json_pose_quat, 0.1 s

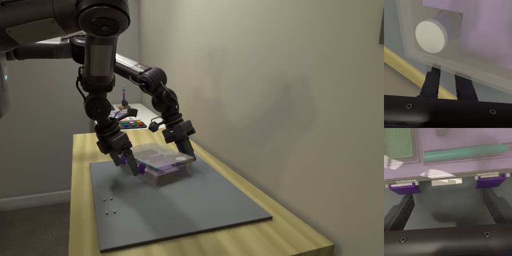R 432 -94 52, 38 10 -92, 26 -97 0, 98. L 641 -104 50, 29 -31 -90, -24 89 -39, 20. Base. Camera 218 -971 375, 43 87 -22, 90 -44 1
{"right": {"position": [0.432, -0.094, 0.052], "rotation": [0.025, -0.972, -0.128, -0.196], "gripper": 0.098}, "left": {"position": [0.641, -0.104, 0.050], "rotation": [0.123, -0.147, 0.965, -0.182], "gripper": 0.020}, "base": [0.000, 0.000, 0.000]}

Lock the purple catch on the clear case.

{"right": {"position": [0.440, -0.092, 0.050], "rotation": [0.027, -0.971, -0.135, -0.196]}, "left": {"position": [0.637, -0.105, 0.049]}}
